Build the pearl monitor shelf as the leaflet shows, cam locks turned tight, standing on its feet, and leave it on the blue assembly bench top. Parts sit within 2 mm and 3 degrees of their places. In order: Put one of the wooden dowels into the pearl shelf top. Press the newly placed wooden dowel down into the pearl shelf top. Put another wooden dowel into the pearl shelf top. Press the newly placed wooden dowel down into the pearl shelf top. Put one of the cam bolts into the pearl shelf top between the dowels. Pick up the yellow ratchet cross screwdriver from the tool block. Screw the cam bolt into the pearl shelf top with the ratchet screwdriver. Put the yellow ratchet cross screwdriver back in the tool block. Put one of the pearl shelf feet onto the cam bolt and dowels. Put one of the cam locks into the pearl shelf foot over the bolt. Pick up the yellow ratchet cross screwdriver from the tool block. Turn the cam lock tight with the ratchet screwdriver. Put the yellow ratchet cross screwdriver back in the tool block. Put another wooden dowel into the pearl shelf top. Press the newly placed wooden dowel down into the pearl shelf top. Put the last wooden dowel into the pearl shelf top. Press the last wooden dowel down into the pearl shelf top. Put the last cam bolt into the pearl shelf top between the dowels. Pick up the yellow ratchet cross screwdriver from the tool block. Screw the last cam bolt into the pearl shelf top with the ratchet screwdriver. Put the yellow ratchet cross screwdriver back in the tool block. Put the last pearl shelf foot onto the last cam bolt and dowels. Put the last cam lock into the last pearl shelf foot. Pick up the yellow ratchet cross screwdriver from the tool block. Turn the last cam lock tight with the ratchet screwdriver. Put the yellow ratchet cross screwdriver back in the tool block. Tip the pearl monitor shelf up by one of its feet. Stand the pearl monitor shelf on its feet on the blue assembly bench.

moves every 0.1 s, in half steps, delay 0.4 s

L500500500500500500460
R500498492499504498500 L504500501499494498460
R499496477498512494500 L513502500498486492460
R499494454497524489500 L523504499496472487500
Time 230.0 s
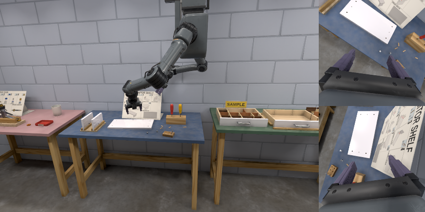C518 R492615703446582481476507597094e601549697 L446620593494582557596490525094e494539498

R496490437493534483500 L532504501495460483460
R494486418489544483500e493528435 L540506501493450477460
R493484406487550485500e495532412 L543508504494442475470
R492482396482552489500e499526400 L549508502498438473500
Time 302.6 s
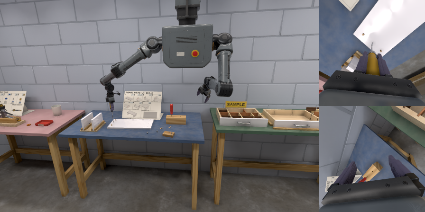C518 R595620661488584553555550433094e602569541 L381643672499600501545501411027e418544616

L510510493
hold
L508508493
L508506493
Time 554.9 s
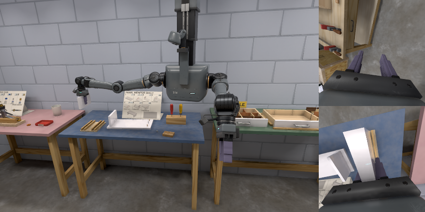C518 R322621660500600500401500516022e409580642 L555599394489587451508550586050e587583501

R498464501e500466500 L500464500e500464500
R498470501e500470500 L498470501e501468502
R500468500e500470500 L500470500e500468500
R500464500e500468500 L500468500e498468501
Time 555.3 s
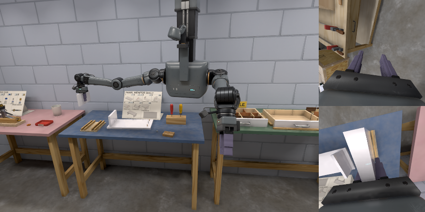C518 R322615660500600500401500516022e409573642 L555592394489587451508550586050e587576501

R498464501e500468500 L500468500e499468502
R500468500e500468500 L498470501e501468502
R500466500e500466500 L500466500e500464500
R500462500e500464500 L500464500e500464500
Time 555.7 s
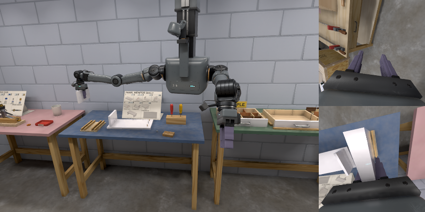C518 R322608660500600500401500516022e409565642 L555585394489587451508550586050e587568501

R498460501e500464500 L500464500e500464500
R498464501e500468500 L500468500e500466500
R500470500e500470500 L500470500e500470500
R500470500e501470498 L500470500e501470502
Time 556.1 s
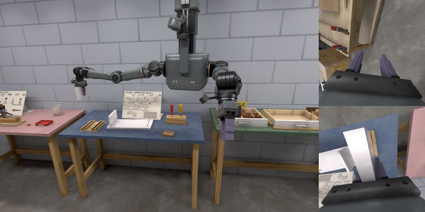C518 R322600660500600500401500516022e409558642 L555578394489587451508550586050e587561501

R500468500e501468498 L498470501e500468500
R500464500e500468500 L498468501e500466500
R500464500e500468500 L500466500e500466500
R498466501e500466500 L500466500e498466501
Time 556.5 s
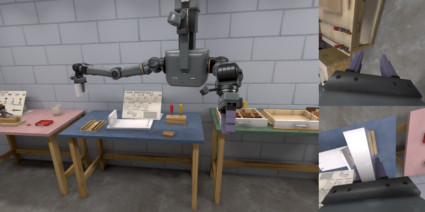C518 R322593660500600500401500516022e409551642 L555570394489586451508550586050e587554501

R498468501e500468500 L500468500e498468501
R500466500e500470500 L498470501e500470500
R500466500e500470500 L500468500e500468500
R500468500e500470500 L500470500e500468500
